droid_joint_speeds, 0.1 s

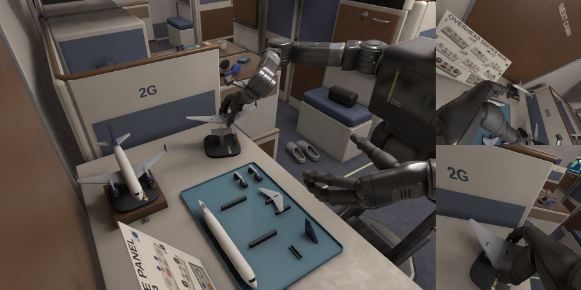R joints 90 49 -87 98 -130 111 -30, 541 -355 133, 38 -5 -92, -17 -99 -1, 61, tips 16 8 125, 24 87 125, 6 82 125, -10 42 57, -22 42 52. L joints 63 35 -13 87 81 -76 78, 592 193 366, 7 -98 -16, -93 -13 34, 96, tips 15 12 123, 21 -106 124, 4 -106 125, -13 -107 122, -28 -104 102. Torso joints 278. Base. Camera 928 464 694, -31 -73 -60, -91 41 -3

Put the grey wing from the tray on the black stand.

[0.08, 0.07, -0.21, -0.17, 0.17, -0.05, 0.32, 0.52, 0.000, 0.000, 0.000, 0.000, 0.000, 0.000, 0.000, 0.000, 0.000, 0.000, 0.000, 0.000, 0.000, 0.000, 0.000, -0.07, 0.00, 0.00, 0.00, 0.00, 0.03, -0.03, 0.00, 0.000, 0.000, 0.000, 0.000, 0.000, 0.000, 0.000, 0.000, 0.000, 0.000, 0.000, 0.000, 0.000, 0.000, 0.000, 0.022, 0.000, 0.000, 0.00]
